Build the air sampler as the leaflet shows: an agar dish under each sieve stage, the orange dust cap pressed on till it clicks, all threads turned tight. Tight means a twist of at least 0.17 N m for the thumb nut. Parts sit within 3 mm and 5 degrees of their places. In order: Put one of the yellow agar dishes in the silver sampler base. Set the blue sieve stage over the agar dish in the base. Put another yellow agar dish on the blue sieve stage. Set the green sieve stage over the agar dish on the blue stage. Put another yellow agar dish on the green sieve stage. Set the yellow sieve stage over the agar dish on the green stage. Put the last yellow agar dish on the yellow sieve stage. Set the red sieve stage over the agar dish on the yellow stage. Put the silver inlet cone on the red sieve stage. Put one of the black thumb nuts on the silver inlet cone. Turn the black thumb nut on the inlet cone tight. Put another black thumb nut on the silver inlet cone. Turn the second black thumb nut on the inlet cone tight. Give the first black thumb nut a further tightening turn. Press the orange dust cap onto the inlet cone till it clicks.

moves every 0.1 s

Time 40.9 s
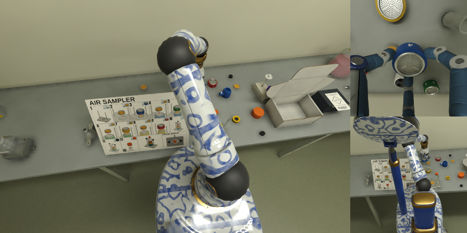C560 R531669395500600500406500534052t500467646i531518646m470517646e503567329 E494560

R548473467e519468484
R540472458e515466476
R533472451e513464469
R523473446499499500500e511464462
R514475442e510464455
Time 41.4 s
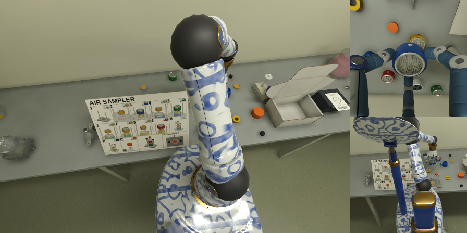C560 R549654369499600501406499534052t500467646i531518646m470517646e512548314 E494560

R509475439499499499500e513465447
R507476439e519467441
R505482443e527472441
R504491449e535479447
R503511464
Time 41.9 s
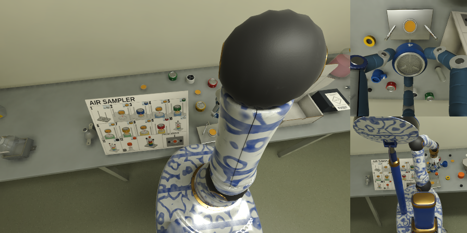C560 R552646339499600501406499533052t500467646i531518646m470517646e526531284 E494560

R501530480
R499545493499500499500
R500554498
R502546499
R501531499e500515532
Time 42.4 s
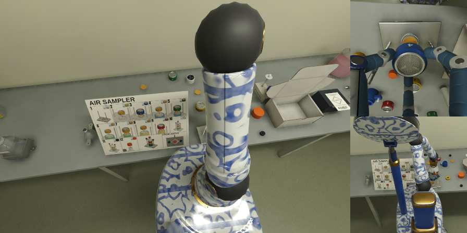C560 R552670335500600500406500533052t500467646i531518646m470517646e521538302 E494560

R500515499e500508517
R500504500e501502504
hold
hold
hold
hold
